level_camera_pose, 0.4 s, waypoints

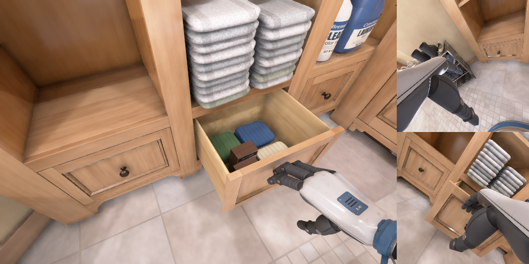R 220 521 190, -21 92 34, -45 -40 80, 111, tips 21 0 177, 30 132 178, 6 133 178, -18 133 173, -39 134 152. L -40 143 -150, 0 100 0, 93 0 -37, 136, tips 21 15 175, 30 -148 177, 6 -149 178, -18 -150 173, -40 -147 146. Camera 709, -4 76 65, 100 5 0
R555630297479592534455460580111t500500500i500500500m500500500r500500500l500500500 L490536213500600500593500463136t500500500i500500500m500500500r500500500l500500500

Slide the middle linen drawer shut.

R551631306480592535456460580111 L490536212500600500593500463136
